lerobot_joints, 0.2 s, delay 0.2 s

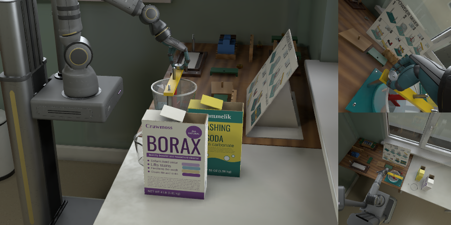R joints -22 -12 -10 132 -27 27 37, 426 51 173, -1 0 -100, 100 -10 -1, 21, tips 10 22 104, 19 55 105, 3 55 105. Torso joints 486. Base. Camera 692 -1731 821, -15 89 -42, 99 16 -1
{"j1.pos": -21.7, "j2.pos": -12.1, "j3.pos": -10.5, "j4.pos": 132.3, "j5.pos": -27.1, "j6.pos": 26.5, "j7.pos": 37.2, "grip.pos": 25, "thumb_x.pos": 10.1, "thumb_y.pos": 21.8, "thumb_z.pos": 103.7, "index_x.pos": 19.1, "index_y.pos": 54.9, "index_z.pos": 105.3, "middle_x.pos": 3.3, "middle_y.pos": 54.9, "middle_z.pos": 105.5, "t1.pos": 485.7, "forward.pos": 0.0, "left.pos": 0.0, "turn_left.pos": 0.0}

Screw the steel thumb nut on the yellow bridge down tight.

{"j1.pos": -14.9, "j2.pos": -3.5, "j3.pos": 6.8, "j4.pos": 124.1, "j5.pos": -44.2, "j6.pos": 51.1, "j7.pos": 90.9, "grip.pos": 4, "thumb_x.pos": 17.9, "thumb_y.pos": 50.6, "thumb_z.pos": 91.5, "index_x.pos": 16.5, "index_y.pos": 34.5, "index_z.pos": 96.9, "middle_x.pos": 4.1, "middle_y.pos": 42.1, "middle_z.pos": 100.0, "t1.pos": 485.7, "forward.pos": 0.1, "left.pos": 0.0, "turn_left.pos": 0.0}
